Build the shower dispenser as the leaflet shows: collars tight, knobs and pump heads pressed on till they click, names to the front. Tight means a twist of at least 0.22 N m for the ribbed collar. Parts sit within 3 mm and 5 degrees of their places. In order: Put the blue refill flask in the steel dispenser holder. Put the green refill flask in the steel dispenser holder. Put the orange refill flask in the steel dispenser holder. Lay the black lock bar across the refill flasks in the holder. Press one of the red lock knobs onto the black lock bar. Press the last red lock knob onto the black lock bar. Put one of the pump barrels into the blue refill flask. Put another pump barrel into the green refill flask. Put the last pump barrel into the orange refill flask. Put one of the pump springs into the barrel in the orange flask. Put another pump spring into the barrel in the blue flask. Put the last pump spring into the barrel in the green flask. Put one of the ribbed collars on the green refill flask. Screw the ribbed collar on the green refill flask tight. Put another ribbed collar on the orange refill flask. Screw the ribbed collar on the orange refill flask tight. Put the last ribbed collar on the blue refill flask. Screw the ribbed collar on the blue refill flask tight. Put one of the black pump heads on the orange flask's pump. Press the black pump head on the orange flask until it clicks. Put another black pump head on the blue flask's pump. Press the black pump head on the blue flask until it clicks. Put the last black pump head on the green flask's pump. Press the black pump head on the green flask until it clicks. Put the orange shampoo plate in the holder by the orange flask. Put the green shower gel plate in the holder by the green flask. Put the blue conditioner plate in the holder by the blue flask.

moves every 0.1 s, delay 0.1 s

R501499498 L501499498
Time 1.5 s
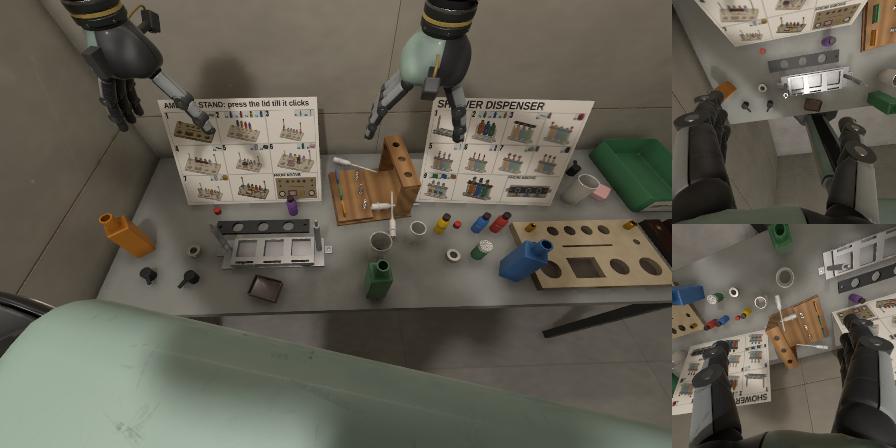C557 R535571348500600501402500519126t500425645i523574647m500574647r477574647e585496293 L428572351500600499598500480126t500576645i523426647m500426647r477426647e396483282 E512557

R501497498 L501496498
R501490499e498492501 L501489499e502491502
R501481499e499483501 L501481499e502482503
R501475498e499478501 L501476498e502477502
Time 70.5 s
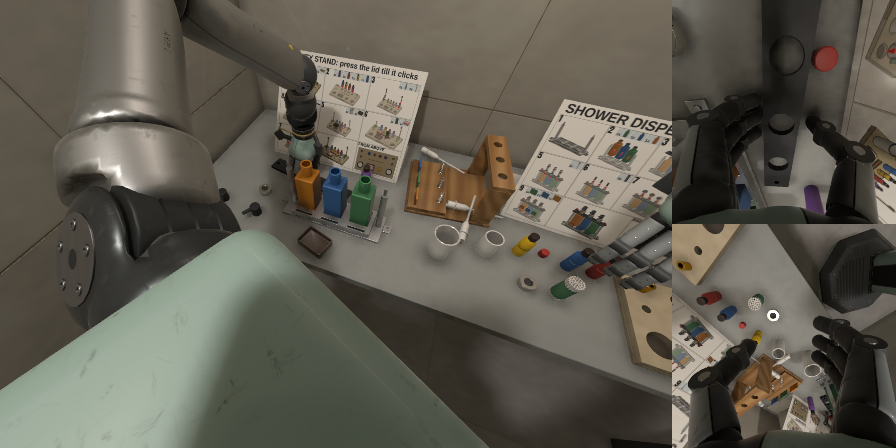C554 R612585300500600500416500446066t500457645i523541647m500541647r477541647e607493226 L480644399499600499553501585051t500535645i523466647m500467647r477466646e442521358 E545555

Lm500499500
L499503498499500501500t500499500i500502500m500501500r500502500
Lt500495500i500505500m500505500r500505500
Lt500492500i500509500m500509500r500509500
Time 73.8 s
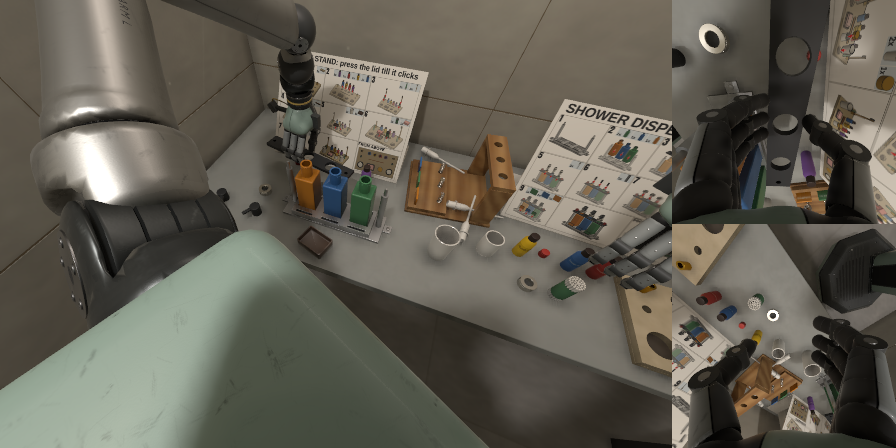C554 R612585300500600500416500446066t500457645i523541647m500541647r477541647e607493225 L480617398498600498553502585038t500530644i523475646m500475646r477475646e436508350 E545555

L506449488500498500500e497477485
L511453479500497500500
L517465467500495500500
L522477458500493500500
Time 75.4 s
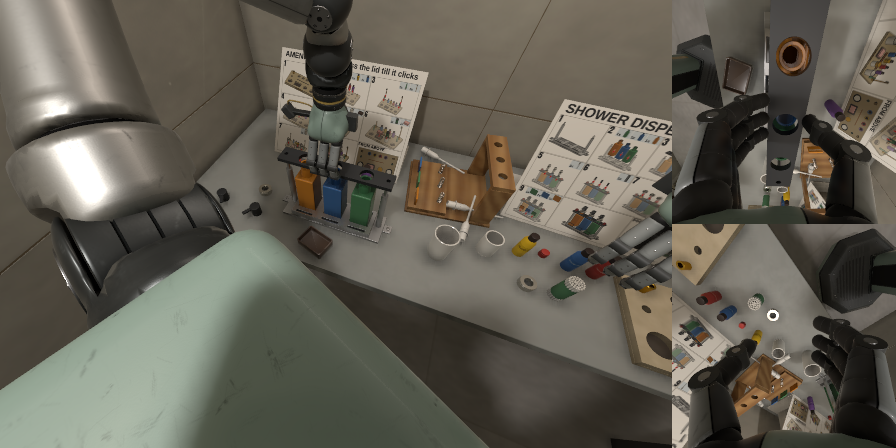C554 R612585300500600500416500446066t500457645i523541647m500541647r477541647e607493226 L499601364500600501535499594038t500530644i523475646m500475646r477475646e433499343 E545555

hold
L500501499
L500503499
L500504499
L500504499
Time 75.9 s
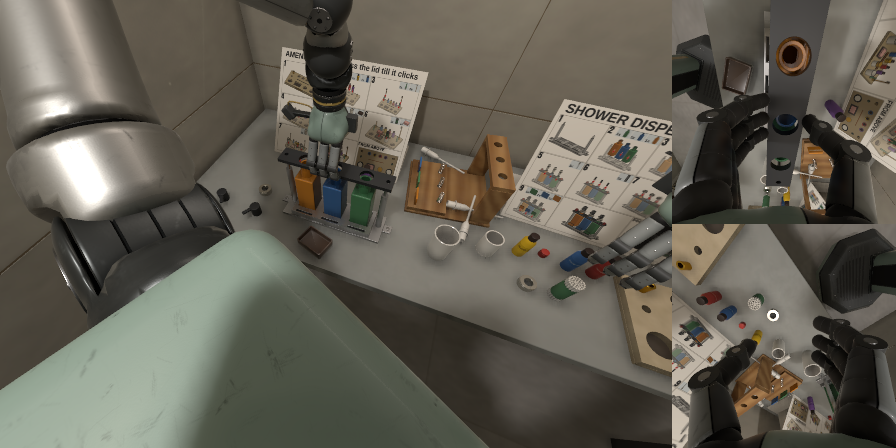C554 R612585300500600500416500446066t500457645i523541647m500541647r477541647e607493226 L499603364500600501535499594038t500530644i523475646m500475646r477475646e433499343 E545555

L499505498
L499505498
L500505499
L500504499
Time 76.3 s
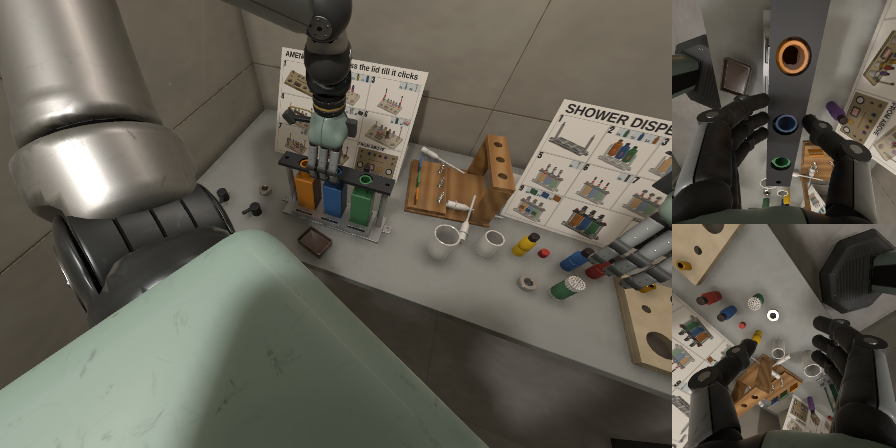C554 R612585300500600500416500446066t500457645i523541647m500541647r477541647e607493225 L499605364500600501535499594038t500530644i523475646m500475646r477475646e434500344 E545555

L500504498
L500504498
L500503499
hold
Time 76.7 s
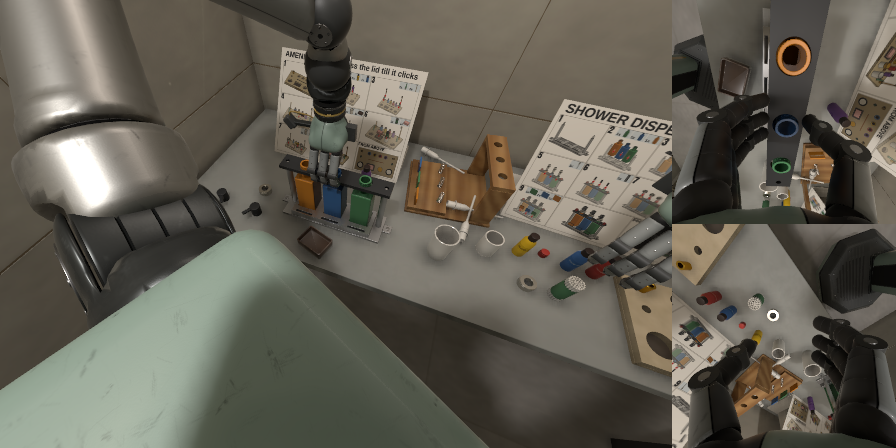C554 R612585300500600500416500446066t500457645i523541647m500541647r477541647e607493225 L499608364500600501535499594038t500530644i523475646m500475646r477475646e434501345 E545555

hold
hold
L499502498
L499506498
L500508498
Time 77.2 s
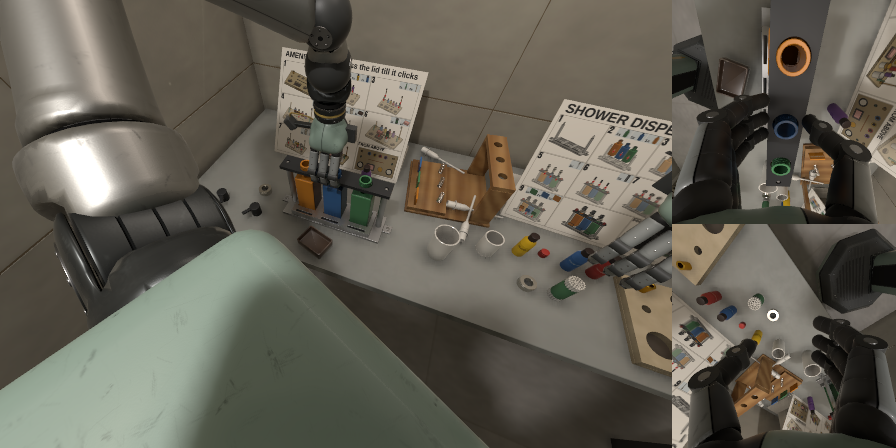C554 R612585300500600500416500446066t500457645i523541647m500541647r477541647e607493226 L499609364500600501535499594038t500530644i523475646m500475646r477475646e434502346 E545555

L500507499
L500503499
hold
hold
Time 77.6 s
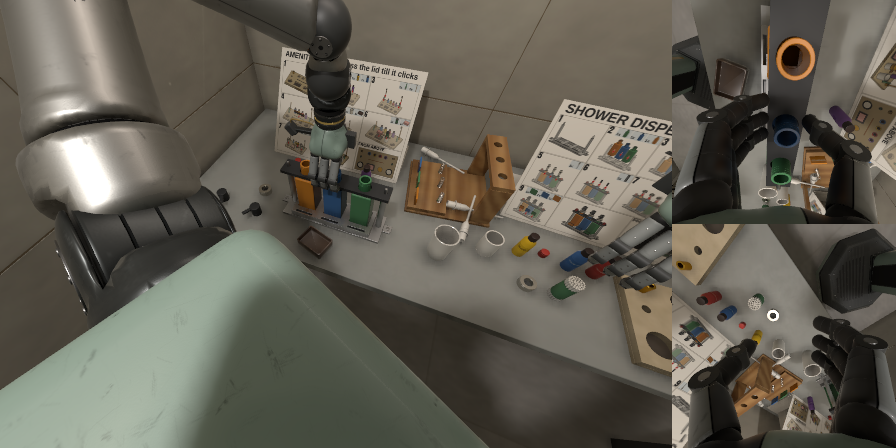C554 R612585300500600500416500446066t500457645i523541647m500541647r477541647e607493226 L499611364500600501535499594038t500531644i523475646m500475646r477475646e435503346 E545555

hold
Lt500488497i500506498m500506498r500506498
Lt500501500i500501500m500501500r500501500
Li500499500m500499500r500499500
hold
Lt500500499i500499500m500499500r500499500
Lt500501500i500499500m500499500r500499500
Lt500504500i500495500m500495500r500495500
Lt500508500i500490500m500490500r500491500
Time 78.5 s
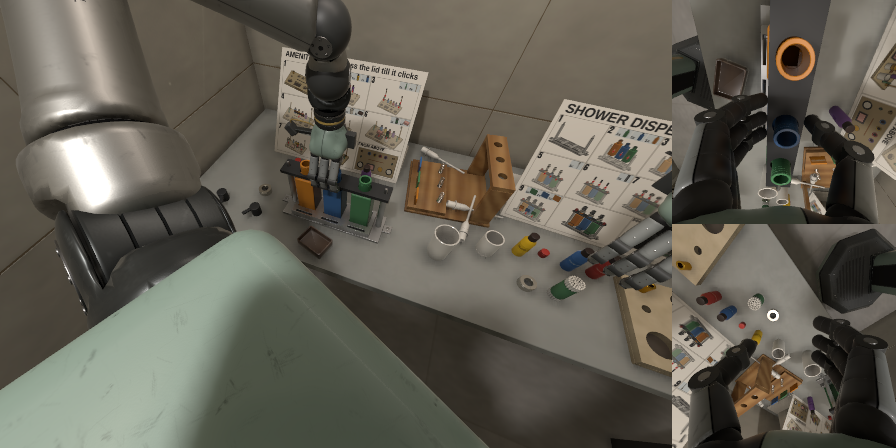C554 R612585300500600500416500446066t500457645i523541647m500541647r477541647e607493226 L499611364500600501535499594044t500534644i523472647m500472647r477472646e435503346 E545555

Li500492500m500492500
Lt500503500r500495500
Lt500500501
Lt500498501
hold
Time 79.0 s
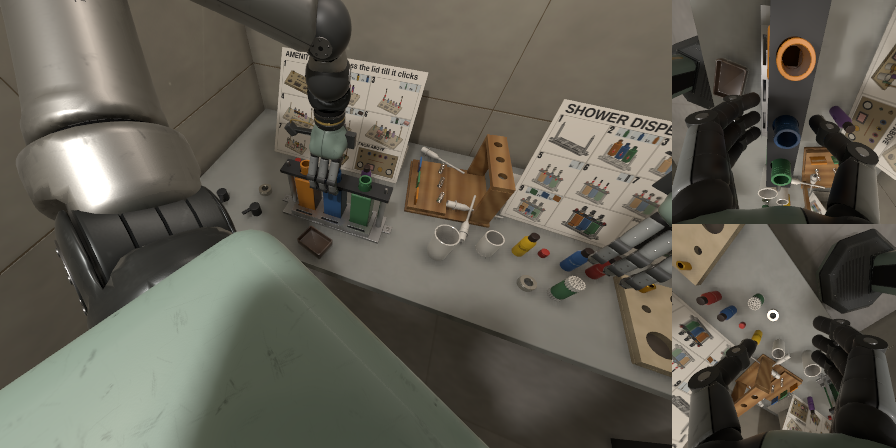C554 R612585300500600500416500446066t500457645i523541647m500541647r477541647e607493226 L499611364500600501535499594057t500539645i523465647m500464646r477464646e435503346 E545555

Lt500499500
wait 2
L500487498t500497500i500503500m500503500r500503500
L499474500500499500500t500493500i500507500m500507500r500507500
L494466508500492499500t500490500i500510500m500510500r500510500
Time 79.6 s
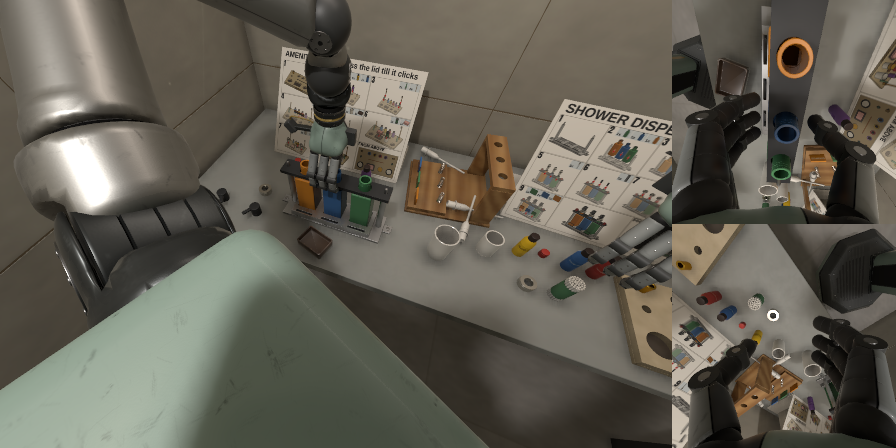C554 R612585300500600500416500446066t500457645i523541647m500541647r477541647e607493225 L499606364500600501535499594051t500536645i523467647m500467647r477467646e433501344 E545555

L487466518500485499500t500495500i500505500m500505500r500505500
L480476530499476499500t500495500i500505500m500505500r500505500
L476489539498470499500t500497499i500501500m500501500r500501500
L473497544498467499500t500491498i500504499m500504499r500504499
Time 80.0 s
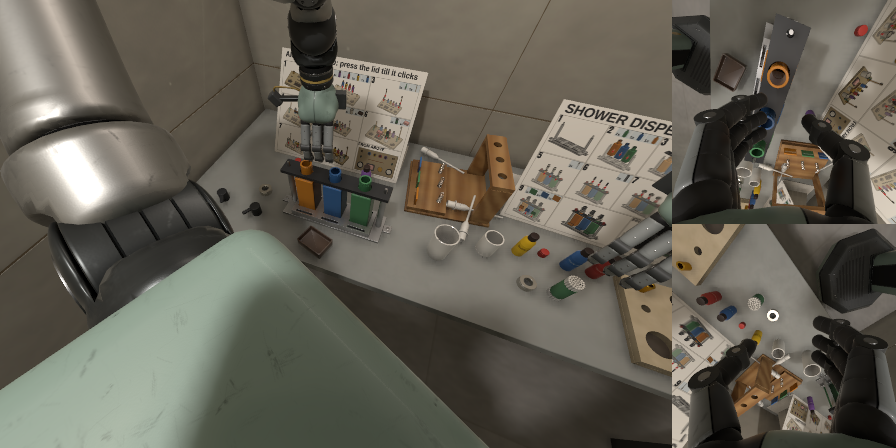C554 R612585300500600500416500446066t500457645i523541647m500541647r477541647e607493226 L491596377502600499502501600038t500529645i523474647m500473647r477473646e427501342 E545555

L473502543498466500500t500498500i500501500m500502500r500502500
L474513540498468500500t500496500i500503500m500503500r500502500
L477524536499471500500t500501501i500500501m500500501r500500501
L480534531499475500500
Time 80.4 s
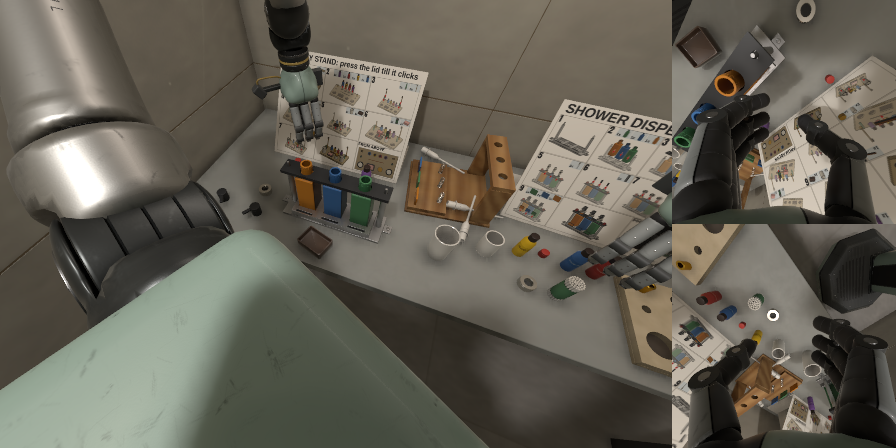C554 R612585300500600500416500446066t500457645i523541647m500541647r477541647e607493225 L480602395504600497455504589032t500525645i523476647m500476647r477475646e427507345 E545555

L483540527499479500500i500499500m500499500
L484543525500480500500t500501500
L485543524500481500500
L485542523499482500500
